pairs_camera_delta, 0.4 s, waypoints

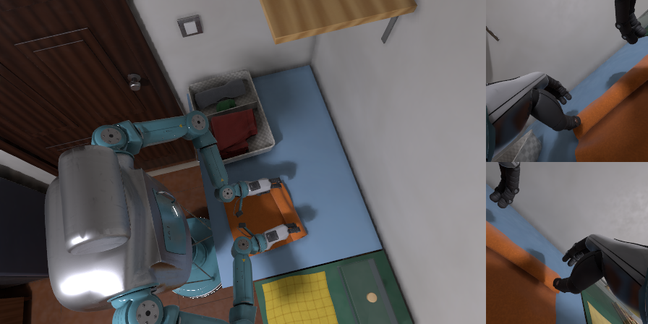R 180 270 1142, 56 14 81, 76 -47 -45, 40, tips 15 19 124, 21 75 126, 4 75 125. L 125 110 1212, 56 14 82, -76 47 45, 40, tips 15 -19 124, 21 -74 126, 4 -74 125. Base. Camera 2044, -7 -37 -93

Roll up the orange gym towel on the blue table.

R: position x=+25 y=-11 z=-2 rotation rx=-8.8 ry=-24.0 rz=+10.2 grip=+1 thumb thumb_x=+0 thumb_y=+0 thumb_z=+0 | L: position x=+21 y=-8 z=-3 rotation rx=-8.7 ry=-24.5 rz=+10.4 grip=-1 thumb thumb_x=+0 thumb_y=+0 thumb_z=+0 index index_x=+0 index_y=+0 index_z=+0 middle middle_x=+0 middle_y=+0 middle_z=+0 | base forward=+0 left=+0 turn_left=+0.0
